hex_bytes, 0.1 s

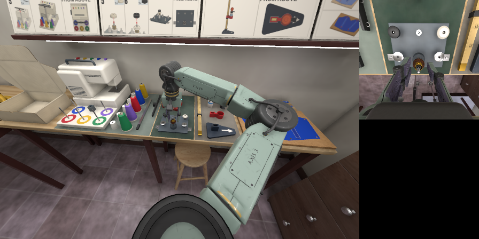R -34 433 459, 0 100 0, 99 0 -10, 39. Camera 512, 0 69 72, 100 0 0

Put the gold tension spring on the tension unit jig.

800800800800800800FF2
